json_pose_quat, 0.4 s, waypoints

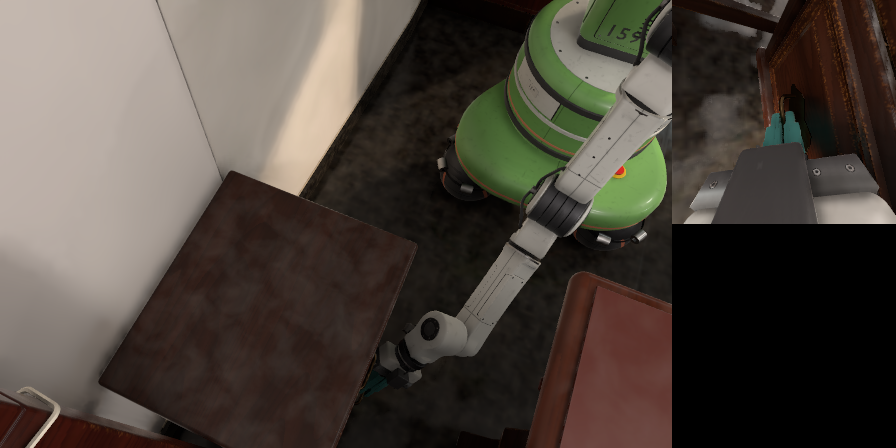R 819 -239 79, 59 -43 -68, 1 -84 54, 7. Camera 1012 -235 1251, -40 -17 -90, -41 91 1
{"arm": {"position": [0.819, -0.239, 0.079], "rotation": [0.268, 0.913, 0.093, 0.294], "gripper": 0.007}}

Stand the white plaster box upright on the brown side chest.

{"arm": {"position": [0.819, -0.105, 0.078], "rotation": [0.268, 0.914, 0.087, 0.293], "gripper": 0.000}}
